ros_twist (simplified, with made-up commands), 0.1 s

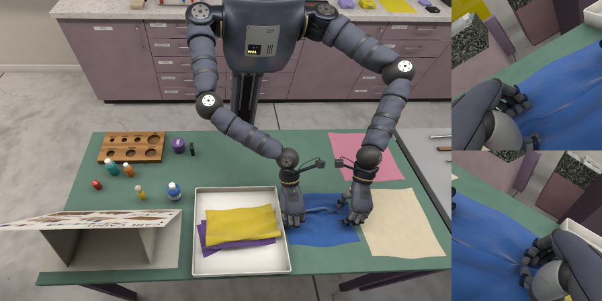R 669 93 15, 5 19 -98, 100 -1 5, 7, tips 17 47 116, 21 64 123, 4 74 124, -12 82 122, -28 83 110. L 671 257 16, 5 -19 -98, -100 1 -5, 40, tips 15 -23 124, 21 -77 126, 4 -78 126, -12 -78 122, -28 -82 110. Base. Camera 978 -197 826, -59 6 -80, 6 100 3

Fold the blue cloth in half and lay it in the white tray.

right_twist: {linear: {x: 0.000, y: 0.000, z: 0.000}, angular: {x: 0.00, y: 0.00, z: 0.00}}
right_gripper: {position: 0.042}
right_thumb: {thumb_x: -0.001, thumb_y: -0.142, thumb_z: 0.022}
right_index: {index_x: 0.000, index_y: 0.098, index_z: 0.011}
right_middle: {middle_x: 0.000, middle_y: 0.065, middle_z: 0.005}
right_ring: {ring_x: -0.009, ring_y: 0.051, ring_z: 0.001}
right_little: {little_x: 0.007, little_y: 0.020, little_z: -0.001}
left_twist: {linear: {x: 0.000, y: 0.000, z: 0.000}, angular: {x: 0.00, y: 0.00, z: 0.00}}
left_gripper: {position: 0.057}
left_thumb: {thumb_x: -0.001, thumb_y: 0.051, thumb_z: -0.007}
left_index: {index_x: 0.001, index_y: -0.032, index_z: -0.002}
left_middle: {middle_x: -0.001, middle_y: -0.034, middle_z: -0.006}
left_ring: {ring_x: -0.002, ring_y: -0.038, ring_z: 0.000}
left_little: {little_x: 0.000, little_y: -0.029, little_z: -0.005}
cmd_vel: {linear: {x: 0.000, y: 0.000}, angular: {z: 0.00}}
